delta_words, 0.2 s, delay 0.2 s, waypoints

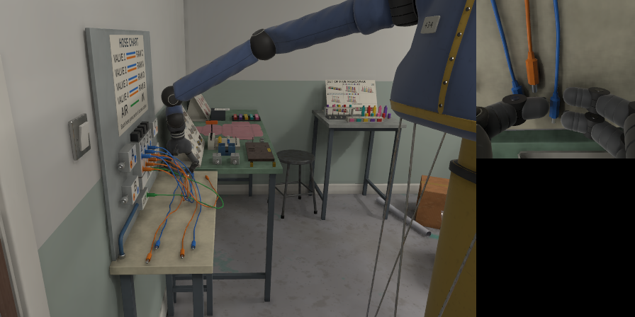R -245 593 1555, 6 98 17, -99 4 11, 14, tips 0 -19 159, 15 17 160, -15 17 160. Base. Camera 606, 0 32 95, 100 -1 0

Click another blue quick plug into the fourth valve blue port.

R right 1 down 11 away 1 tipaway 0 open 1t500500500i500499500m500500500 B500500500
